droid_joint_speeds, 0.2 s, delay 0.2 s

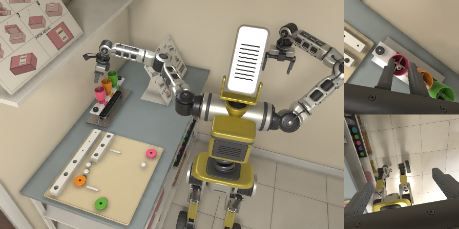R joints 144 40 -112 101 -48 98 -124, 366 -171 415, 0 0 -100, 0 -100 0, 110. L joints 95 32 75 68 -92 -81 7, 235 748 276, -12 36 -93, 95 31 0, 26. Torso joints 424. Base. Camera -911 76 1250, 70 15 -70, 23 -97 2

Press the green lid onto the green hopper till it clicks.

[0.00, -0.01, 0.00, -0.01, 0.00, 0.01, 0.00, 0.00, 0.10, -0.07, 0.04, 0.59, -0.03, 0.02, -0.55, 0.44, -0.003, 0.000, 0.000, 0.00]
